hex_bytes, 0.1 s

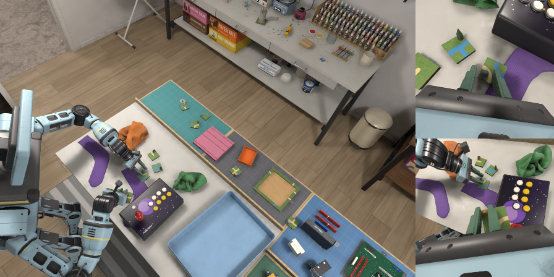R -348 1397 615, 17 75 64, 97 0 -26, 15. L -303 1595 837, 58 75 -31, -46 -1 -89, 36. Base. Camera 1624, 5 83 56, 100 -5 0

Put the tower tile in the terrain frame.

800800800800800800FFF807808802800800800AD4800800800
